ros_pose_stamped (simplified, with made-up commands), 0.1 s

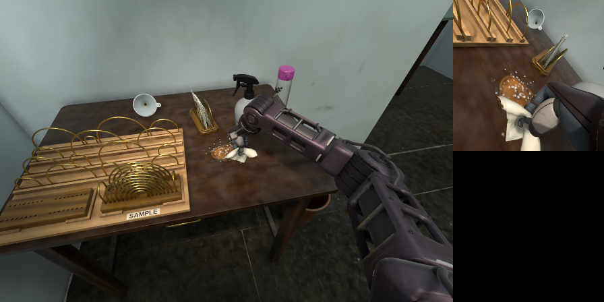R 592 -150 755, -16 -5 -99, 93 34 -16, 0, tips 13 25 104, 17 37 104, 4 36 104, -11 38 103, -23 40 92. Base. Head -12 46. Camera 128 -19 1246, 68 -14 -72, -20 -98 0
pose: {position: {x: 0.5921, y: -0.1501, z: 0.7548}, orientation: {x: -0.572, y: -0.816, z: 0.067, w: 0.048}}
gripper: {position: 0.0000}
thumb: {thumb_x: 0.0129, thumb_y: 0.0254, thumb_z: 0.1038}
index: {index_x: 0.0173, index_y: 0.0373, index_z: 0.1038}
middle: {middle_x: 0.0038, middle_y: 0.0363, middle_z: 0.1042}
ring: {ring_x: -0.0107, ring_y: 0.0377, ring_z: 0.1025}
little: {little_x: -0.0228, little_y: 0.0397, little_z: 0.0918}
base: {forward: 0.0000, left: 0.0000, turn_left: 0.000}
head: {pan: -0.203, tilt: 0.797}

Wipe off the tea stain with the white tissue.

pose: {position: {x: 0.6189, y: -0.1398, z: 0.7517}, orientation: {x: -0.572, y: -0.816, z: 0.070, w: 0.051}}
thumb: {thumb_x: 0.0173, thumb_y: 0.0593, thumb_z: 0.0868}
index: {index_x: 0.0153, index_y: 0.0206, index_z: 0.0940}
middle: {middle_x: 0.0046, middle_y: 0.0282, middle_z: 0.0995}
little: {little_x: -0.0229, little_y: 0.0404, little_z: 0.0918}
base: {forward: 0.0001, left: 0.0000, turn_left: 0.000}
head: {pan: -0.201, tilt: 0.796}
